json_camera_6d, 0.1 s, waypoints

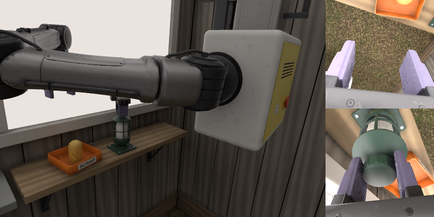R -182 16 913, -6 96 29, 43 29 -86, 39. L -338 -53 678, -6 96 29, 59 -20 78, 62. Base. Camera 464, 6 -96 -29
{"right": {"position": [-0.182, 0.016, 0.913], "rotation": [0.903, -0.070, 0.424, 0.425, 0.287, -0.859], "gripper": 0.039}, "left": {"position": [-0.338, -0.053, 0.678], "rotation": [-0.806, -0.215, 0.552, 0.589, -0.199, 0.783], "gripper": 0.062}, "base": [0.000, 0.000, 0.000]}

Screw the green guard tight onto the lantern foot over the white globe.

{"right": {"position": [-0.182, 0.015, 0.913], "rotation": [0.989, 0.021, 0.147, 0.135, 0.289, -0.948], "gripper": 0.001}, "left": {"position": [-0.338, -0.054, 0.678], "rotation": [-0.805, -0.219, 0.551, 0.590, -0.201, 0.782], "gripper": 0.062}, "base": [0.000, 0.000, 0.000]}
